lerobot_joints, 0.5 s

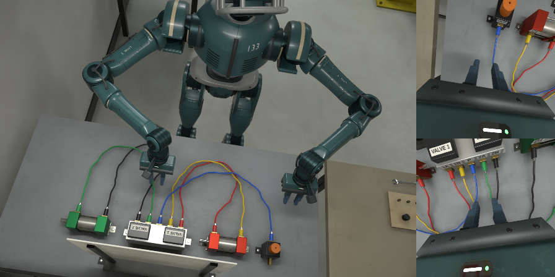R joints 81 43 -84 99 -112 80 56, 541 -188 172, 32 0 -95, 1 -100 1, 27. L joints 79 57 -81 100 -110 77 45, 536 291 174, 33 1 -94, 1 -100 -1, 27. Torso joints 478. Base. Camera 910 -77 1343, -43 3 -90, -13 99 10
{"right_j1.pos": 81.0, "right_j2.pos": 42.7, "right_j3.pos": -84.2, "right_j4.pos": 98.9, "right_j5.pos": -112.4, "right_j6.pos": 80.3, "right_j7.pos": 56.4, "right_grip.pos": 25, "left_j1.pos": 78.8, "left_j2.pos": 56.8, "left_j3.pos": -81.1, "left_j4.pos": 99.9, "left_j5.pos": -109.8, "left_j6.pos": 76.8, "left_j7.pos": 44.6, "left_grip.pos": 25, "t1.pos": 478.3, "forward.pos": 0.0, "left.pos": 0.0, "turn_left.pos": 0.0}

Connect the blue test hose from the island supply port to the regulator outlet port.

{"done": true}
